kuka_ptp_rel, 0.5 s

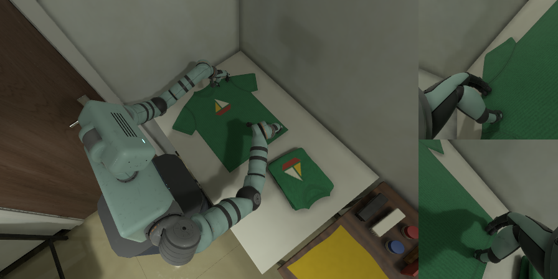R joints 59 12 -46 60 38 -76 72, 622 -15 795, 1 0 -100, 100 5 1, 44, tips 12 11 104, 18 67 105, 3 68 105. L joints 34 29 5 72 47 -76 21, 603 391 794, 0 0 -100, -100 -5 0, 44, tips 12 -11 104, 18 -68 105, 4 -68 105. Torso joints 246. Base. Camera 207 -332 1859, 12 40 -91, 84 -53 -12

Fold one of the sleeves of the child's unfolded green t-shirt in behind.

R: PTP_REL {A1 0.17, A2 -0.40, A3 -0.26, A4 -1.49, A5 -0.39, A6 1.33, A7 -0.50}
R: GRIP(44.0)
R: SET_thumb({thumb_x 0.9, thumb_y 0.2, thumb_z 1.0})
R: SET_middle({middle_x 0.0, middle_y -0.3, middle_z 0.9})
L: PTP_REL {A1 0.22, A2 -0.17, A3 -0.41, A4 -0.89, A5 -0.76, A6 0.77, A7 -0.27}
L: GRIP(44.1)
L: SET_thumb({thumb_x 0.9, thumb_y -0.2, thumb_z 1.0})
